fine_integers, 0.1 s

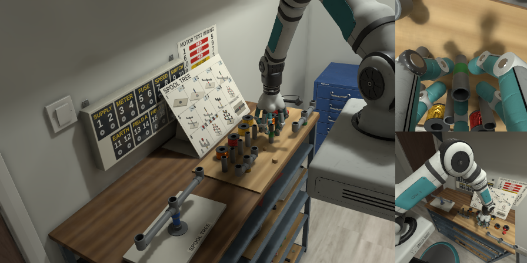R 470 -347 75, 0 0 -100, 67 74 0, 37, tips 0 -27 146, 25 -8 147, 15 22 147, -15 21 147, -25 -8 147. Base. Camera 12 757 767, 51 -70 -50, -84 -54 -10
46973,-34705,7499,-11298,-29297,-51,3703,0,-2654,14647,2519,-787,14691,1546,2169,14678,-1549,2134,14674,-2544,-837,14656,0,0,0

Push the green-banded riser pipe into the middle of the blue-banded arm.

46975,-34697,7513,-11297,-29298,-51,3254,0,-2354,14647,2119,-737,14691,1346,1819,14678,-1349,1834,14674,-2195,-687,14656,3,11,4
